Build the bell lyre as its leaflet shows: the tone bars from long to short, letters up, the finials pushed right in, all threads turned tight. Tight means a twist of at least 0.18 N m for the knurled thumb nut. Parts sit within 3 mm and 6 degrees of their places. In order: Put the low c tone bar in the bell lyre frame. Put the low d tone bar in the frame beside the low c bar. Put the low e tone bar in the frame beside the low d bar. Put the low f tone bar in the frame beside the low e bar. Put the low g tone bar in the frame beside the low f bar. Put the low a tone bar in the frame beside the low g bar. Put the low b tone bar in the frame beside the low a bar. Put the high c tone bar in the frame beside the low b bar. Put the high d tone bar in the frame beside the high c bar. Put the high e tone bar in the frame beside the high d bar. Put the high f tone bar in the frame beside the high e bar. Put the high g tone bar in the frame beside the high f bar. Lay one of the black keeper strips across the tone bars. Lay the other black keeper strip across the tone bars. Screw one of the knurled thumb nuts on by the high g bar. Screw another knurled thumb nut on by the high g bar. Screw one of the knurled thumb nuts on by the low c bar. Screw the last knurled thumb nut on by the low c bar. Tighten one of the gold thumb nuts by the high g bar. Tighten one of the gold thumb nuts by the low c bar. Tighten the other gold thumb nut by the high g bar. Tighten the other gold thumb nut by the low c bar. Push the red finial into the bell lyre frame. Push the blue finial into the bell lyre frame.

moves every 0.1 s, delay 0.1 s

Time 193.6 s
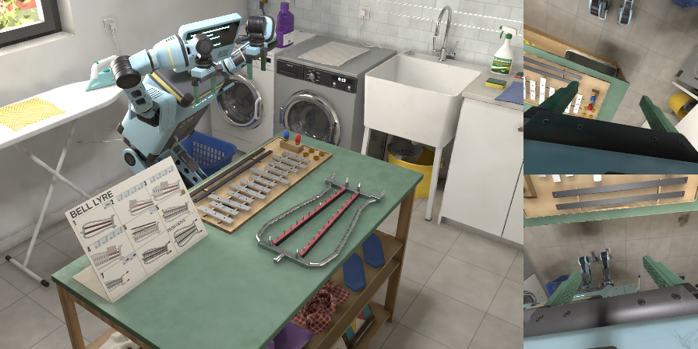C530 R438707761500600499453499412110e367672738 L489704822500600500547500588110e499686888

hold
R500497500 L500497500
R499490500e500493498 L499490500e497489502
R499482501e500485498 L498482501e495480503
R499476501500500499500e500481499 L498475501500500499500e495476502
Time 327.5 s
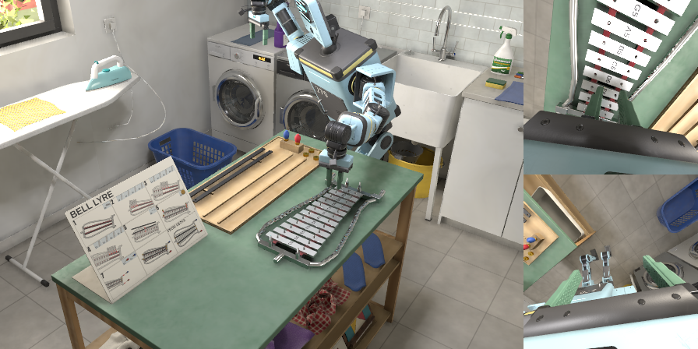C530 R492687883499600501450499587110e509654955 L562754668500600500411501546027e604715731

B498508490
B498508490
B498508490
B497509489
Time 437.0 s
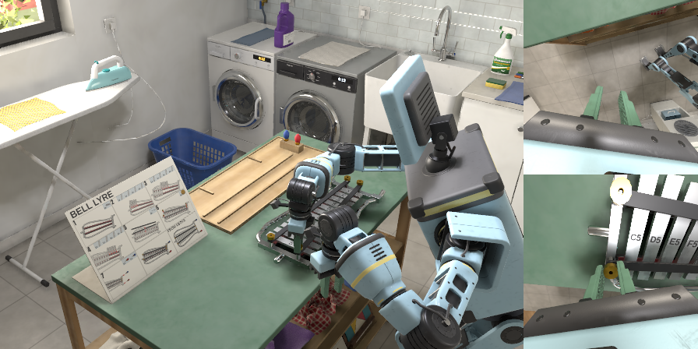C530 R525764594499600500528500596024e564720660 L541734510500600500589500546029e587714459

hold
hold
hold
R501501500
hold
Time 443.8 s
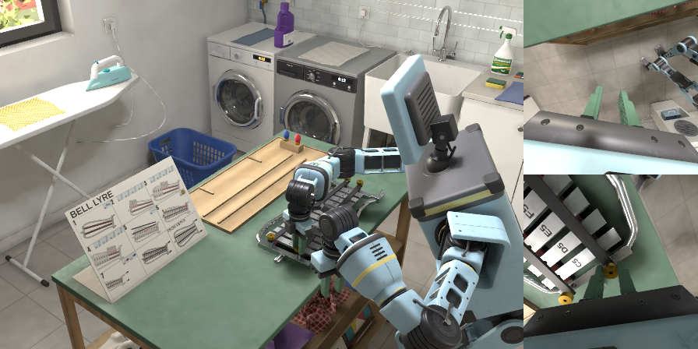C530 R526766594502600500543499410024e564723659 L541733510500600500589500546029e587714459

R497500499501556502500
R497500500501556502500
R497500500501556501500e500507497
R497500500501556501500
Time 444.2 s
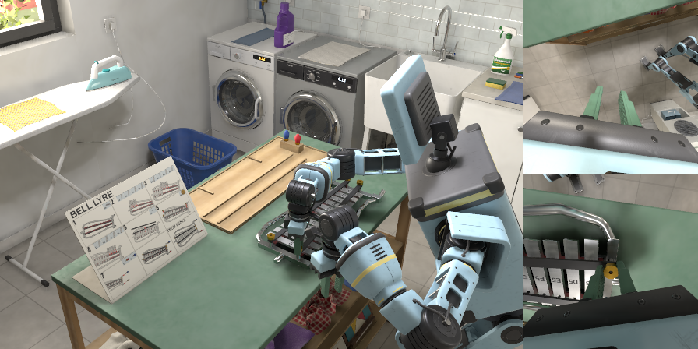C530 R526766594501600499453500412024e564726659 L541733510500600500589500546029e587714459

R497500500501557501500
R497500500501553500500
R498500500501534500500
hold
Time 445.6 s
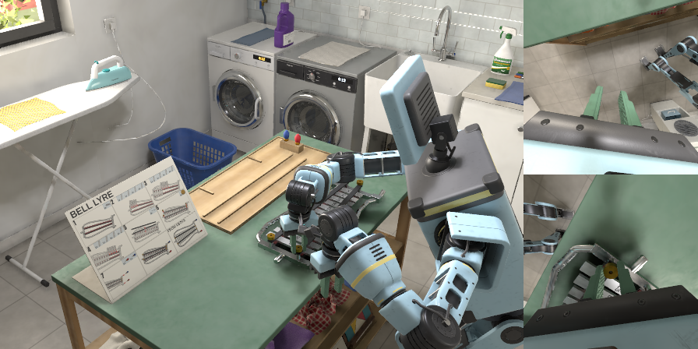C530 R526766594501600499403501474024e564728658 L541734510500600500589500546029e587714459

hold
hold
R499498500500496500500e499494500
R498491501500484500500e499483503
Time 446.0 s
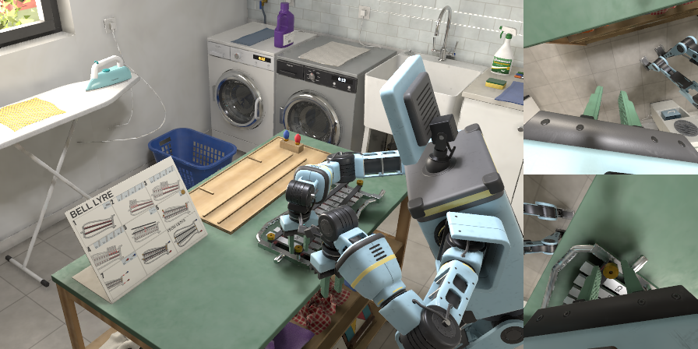C530 R526766594501600499404501473037e564727658 L541734510500600500589500546029e587714459

R501484506500470500500e499479508
R508480518500457500500e501477523
R516483531499448500500e504483539
R521490542499445500500e508485549
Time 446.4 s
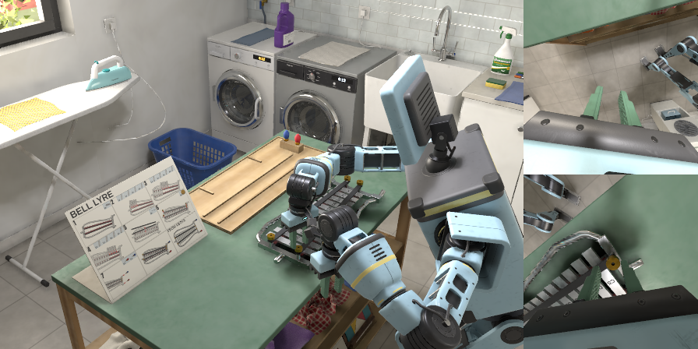C530 R527760597501600500422501437037e564720663 L541734510500600501589500546029e587714459

R524497548500444499500e513490554
R525500550500444499500
R526501550500444499500
R526501549499444499500
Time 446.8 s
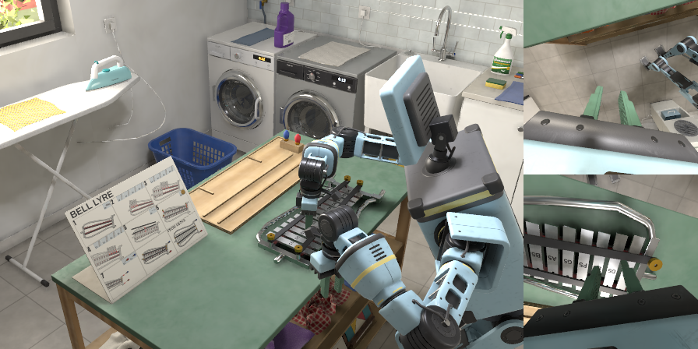C530 R538758619500600500505500400037e571716691 L541734510500600501589500546029e586714459

R525501549499445499500
R525501549500446499500
R524501547500447499500
R523500546500448499500e535502539
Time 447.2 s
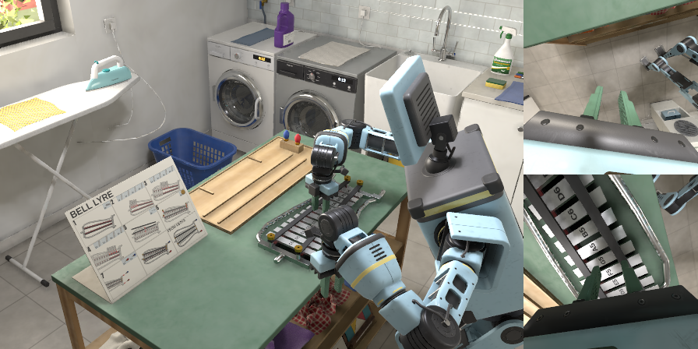C530 R547758638500600500570500429037e580718706 L541733510500600501589500546029e586714459

R523501545500449499500e537501536
R523501544500450499500e538502532
R522501543500451499500e541503531
R521500541499453500500e542502527
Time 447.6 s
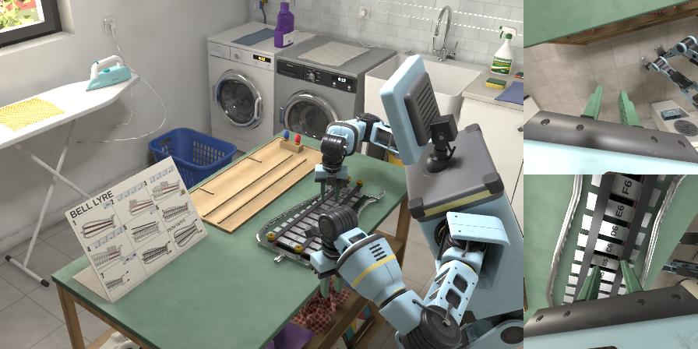C530 R558759660500600500600500507037e601720725 L541733510500600501589500546029e587714459

R521501540499454500500e544500524
R520500539500455500500
R519500539500456499500
R519501538500457499500
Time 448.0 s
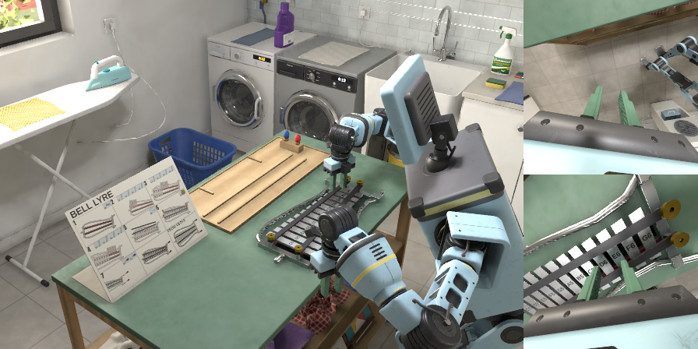C530 R567759678499600500573501568037e620720735 L541733510500600501589500546029e587713458

R519501537500457500500
R519501536500457500500
R518500535500458500500
R515500530500462500500
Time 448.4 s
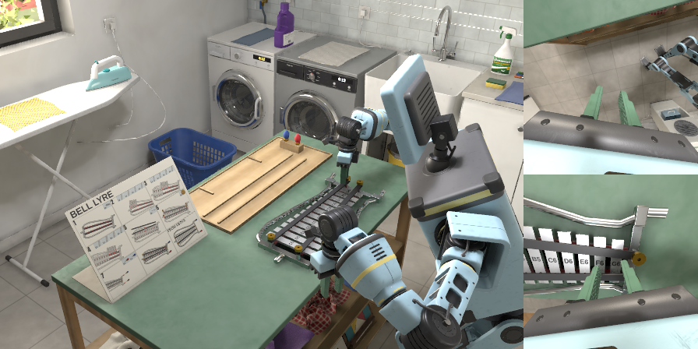C530 R575759694500600500518500598037e638719739 L541734510500600501589500546029e587713458

R511500523501468500500
R506500512501481500500
R502500504
hold
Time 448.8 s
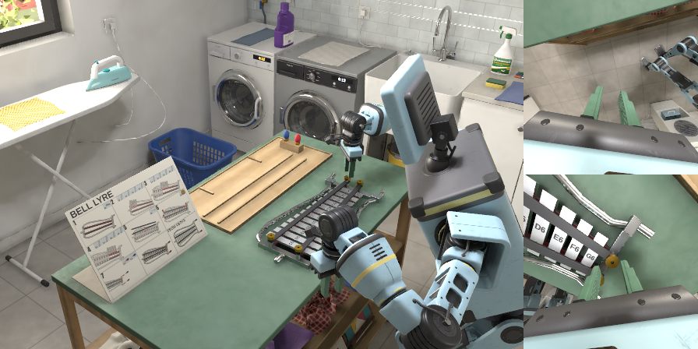C530 R579759702499600501480499598037e645718739 L541733510500600501589500546029e587713459

hold
L500500500500500500508
hold
hold
hold
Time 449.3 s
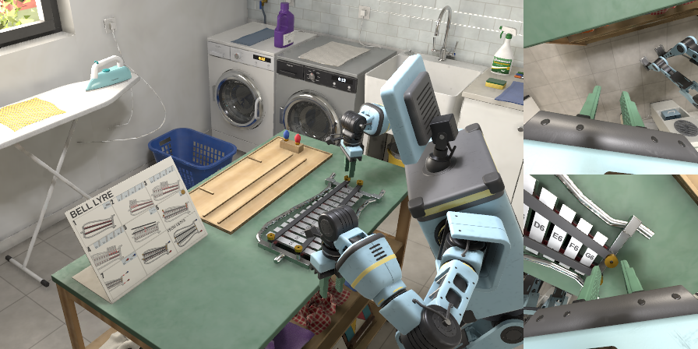C530 R579759702499600501480499598037e645718739 L541734510500600501589500546037e587713459

L498501505500496500500
L495503515500488500500
L491505528500478500500
L486508540500470500500e472492519
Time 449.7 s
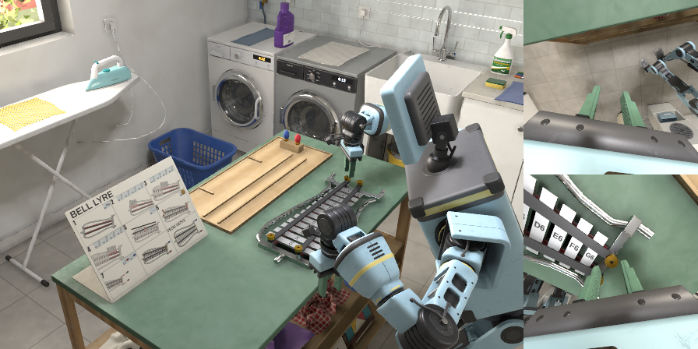C530 R579759702499600501480499598037e645718739 L540734513500600501585500553037e584714460

L483510546500466499500e470486523
L483509548500464500500e468488527
L483509548500463500500e468493530
L483510548501464500500e469496534
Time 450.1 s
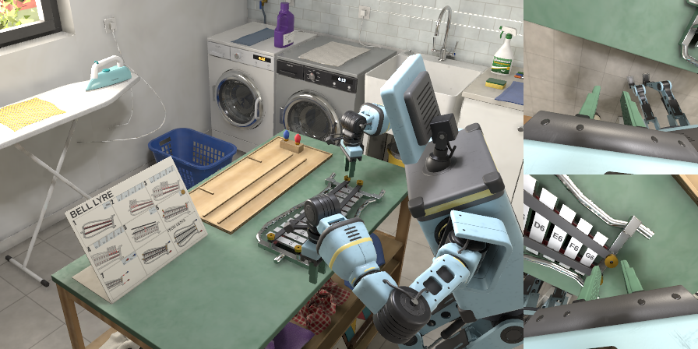C530 R579759702499600501480499598037e645718739 L532738534500600500543500590037e568709474

L483509548501464500500e471496536
L483510547500464500500
L483510548500464500500
L483510548500464500500
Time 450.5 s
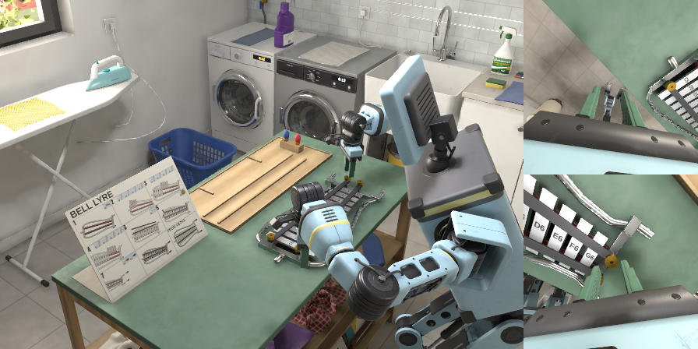C530 R579759702499600501480499598037e645718739 L525742552500600500497500600037e558708486

L483510547500464500500
L483510547500464501500
L483510547500464501500
L483510548501464500500
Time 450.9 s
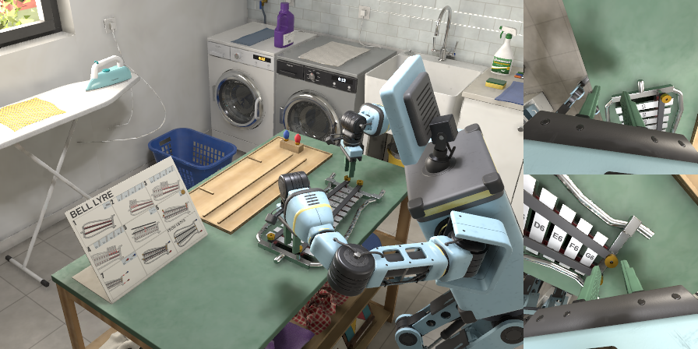C530 R579759702499600501480499598037e645718739 L517747575500600499441501580037e547707510

L483510548501464500500
L483510547500464500500
L483511547500464501500
L483515546500464501500
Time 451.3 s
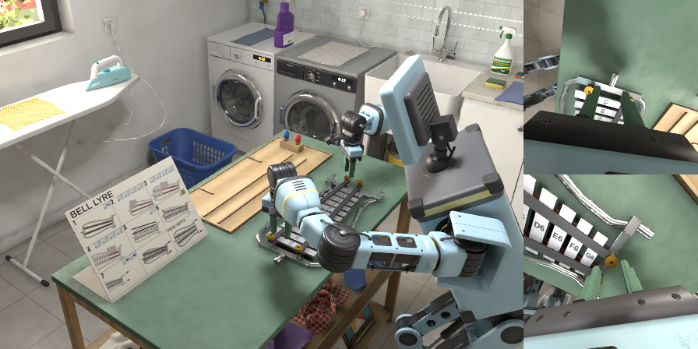C530 R579759702499600501480499598037e645718739 L509751596501600500407501538037e544708532

L486518537500468500500
L492519522500474500500
L496515510501483501500
L498507503501492501500
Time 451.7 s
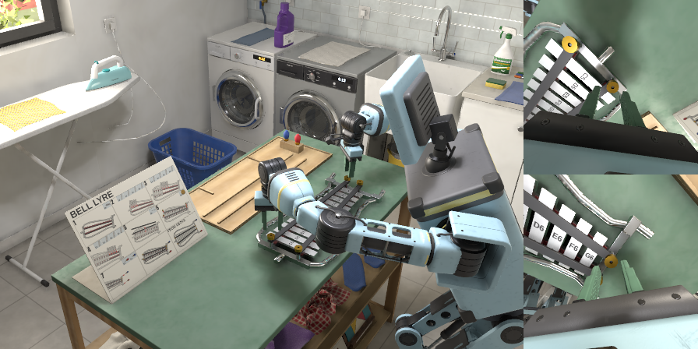C530 R579759702499600501480499598037e645718739 L504759609501600499400501495037e545711546

hold
hold
hold
hold
R498505501499495500500 L499506498500496500500
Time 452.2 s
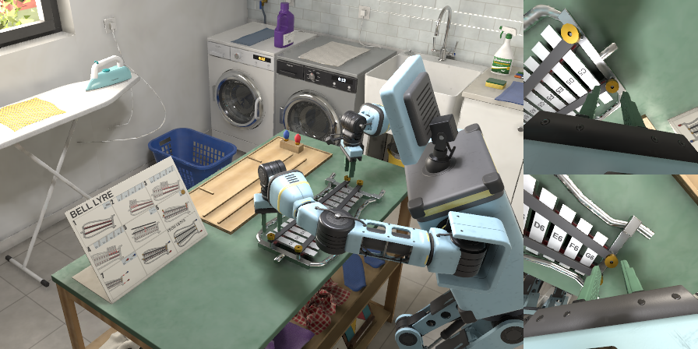C530 R579759702499600501480499598037e645718739 L504760610500600500400500491037e545712546

R496511501499490499500 L498511496500492500500
R497513501500487499500 L499514497500490500500
R499512500500488500500 L499512499500490500500
R500509500500492500500 L500509499500493500500
